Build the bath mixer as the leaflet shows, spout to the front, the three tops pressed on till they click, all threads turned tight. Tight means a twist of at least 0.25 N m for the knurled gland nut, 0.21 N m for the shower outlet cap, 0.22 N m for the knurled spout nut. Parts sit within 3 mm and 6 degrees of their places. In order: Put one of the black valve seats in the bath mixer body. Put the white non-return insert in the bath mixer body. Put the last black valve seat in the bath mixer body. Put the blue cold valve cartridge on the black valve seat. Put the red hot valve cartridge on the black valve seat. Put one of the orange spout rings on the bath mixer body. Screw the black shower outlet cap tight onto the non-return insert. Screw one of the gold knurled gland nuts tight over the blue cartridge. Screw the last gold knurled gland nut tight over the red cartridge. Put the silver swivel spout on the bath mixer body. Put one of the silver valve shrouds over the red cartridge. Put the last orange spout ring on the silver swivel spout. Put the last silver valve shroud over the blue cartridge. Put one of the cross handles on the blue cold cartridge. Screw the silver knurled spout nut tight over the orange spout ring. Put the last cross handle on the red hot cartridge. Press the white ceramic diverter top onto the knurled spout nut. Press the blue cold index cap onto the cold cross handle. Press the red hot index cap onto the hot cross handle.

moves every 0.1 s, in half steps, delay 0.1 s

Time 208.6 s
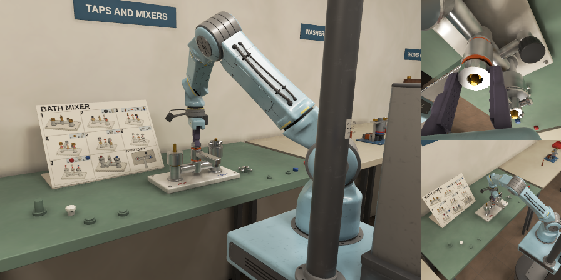C512 R490568542500600501501499600033e505484468

R516502496500618500500e460532473
R515502492500618500500e458536472
R512502489500618500500
R509502487500618500500
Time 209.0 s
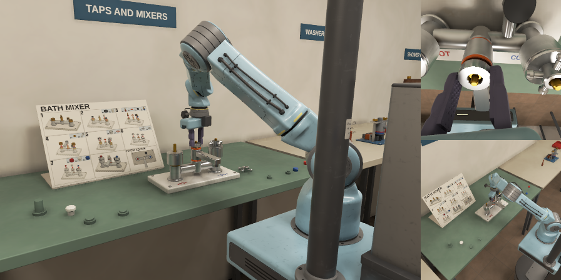C512 R493568540500600501578500563033e496491462

R506502484500620500500
R502502485500618500500
R498502484500620500500
R497502486500598500500
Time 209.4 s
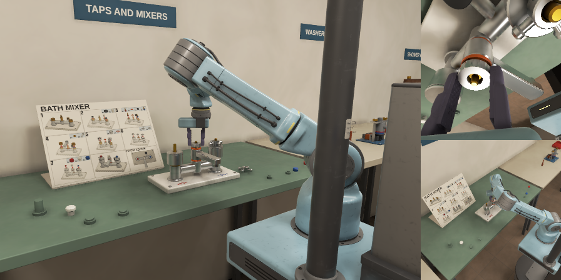C512 R494568537500600501598500478033e487503456

R497502495500554500500
R498502499500516500500
hold
hold
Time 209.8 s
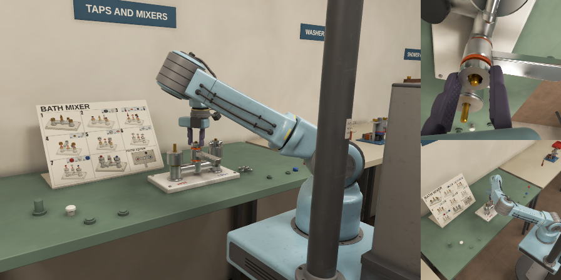C512 R493568536500600501589501455033e484507455

R500502502500498500510
R500502502500498500508
hold
R498502500
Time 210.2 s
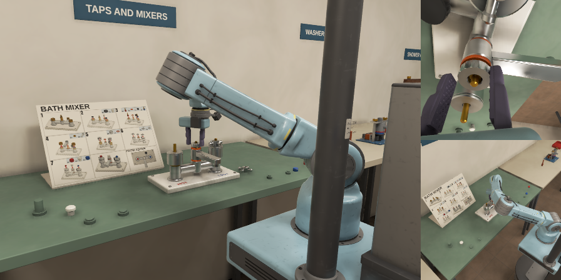C512 R494568536500600501590501455041e484507455

R500502500
R502502500e496510499
R504502501500482500500e499502502
R506500509500440500500
R506498515500402500500
